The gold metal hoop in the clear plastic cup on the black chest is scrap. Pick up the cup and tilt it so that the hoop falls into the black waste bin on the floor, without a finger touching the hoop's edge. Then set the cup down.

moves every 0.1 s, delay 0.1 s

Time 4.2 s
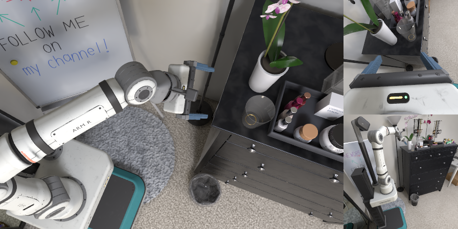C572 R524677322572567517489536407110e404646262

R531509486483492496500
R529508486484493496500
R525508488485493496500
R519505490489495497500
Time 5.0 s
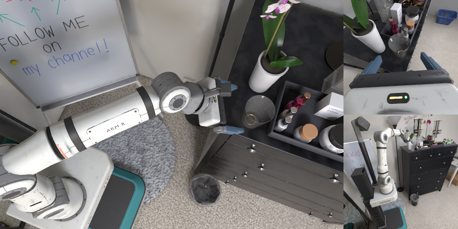C572 R543682313576565506508500400110e415647267

hold
R501500500
R505504501
R511509502
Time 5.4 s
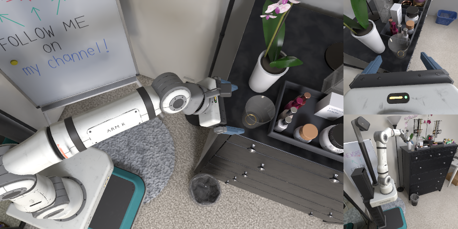C572 R543682313576564506508500400110e415647267

R520516504
R527522505
R530525505
R530525505500500499495
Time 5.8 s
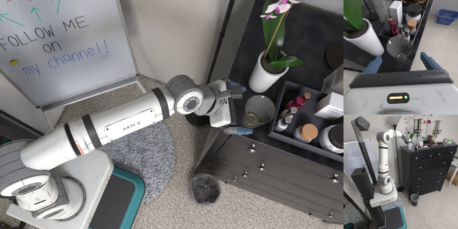C572 R552690315576565506508500400110e422649270

R526521504
R520517503
R513511501500500500495
R507506500500500500495
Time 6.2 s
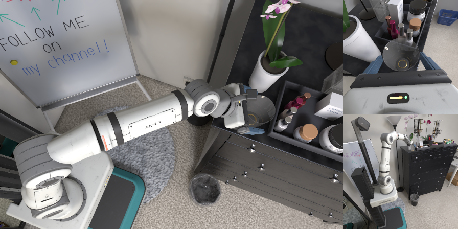C572 R562698316576564506508500400102e432652274

R503502500500500500495
R500501500500500500495
R500500500500500500495
R500500500500500500495
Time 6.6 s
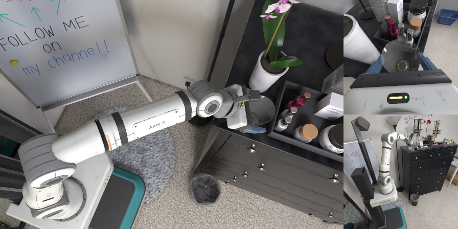C572 R563699316576564506508500400092e434653274

R500499500500500500495
R499500500500500500495
R499500500500500500495
R500500501500500500495
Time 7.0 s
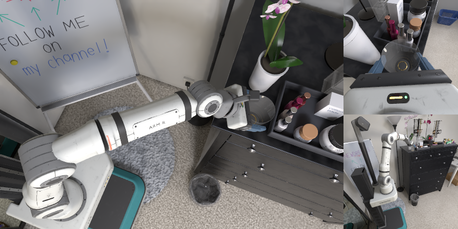C572 R563699316576564506508500400082e434653274

R500499501500500500495
R500500500500500500495
R500500499500500500495
hold
